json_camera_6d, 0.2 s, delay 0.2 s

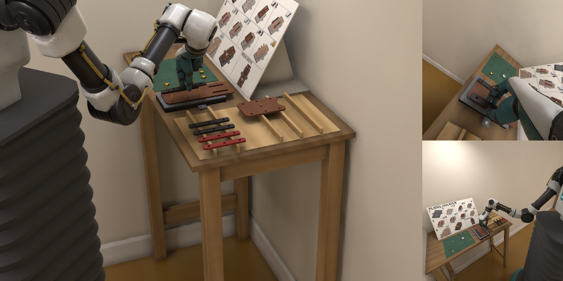R -66 -154 1855, 4 87 49, -32 -45 83, 12, tips 14 33 125, 24 59 126, 6 60 125, -10 42 58, -22 41 52. Base. Camera 851, -4 -87 -50
{"arm": {"position": [-0.066, -0.154, 1.855], "rotation": [-0.946, 0.190, -0.263, -0.322, -0.455, 0.830], "gripper": 0.012, "thumb": [0.014, 0.033, 0.125], "index": [0.024, 0.059, 0.126], "middle": [0.006, 0.060, 0.125], "ring": [-0.010, 0.042, 0.058], "little": [-0.022, 0.041, 0.052]}, "base": [0.000, 0.000, 0.000]}

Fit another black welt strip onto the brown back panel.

{"arm": {"position": [-0.070, -0.151, 1.869], "rotation": [-0.946, 0.193, -0.260, -0.321, -0.459, 0.829], "gripper": 0.000, "thumb": [0.016, 0.042, 0.122], "index": [0.023, 0.053, 0.124], "middle": [0.006, 0.057, 0.124], "ring": [-0.010, 0.041, 0.059], "little": [-0.021, 0.041, 0.053]}, "base": [0.000, 0.000, 0.000]}
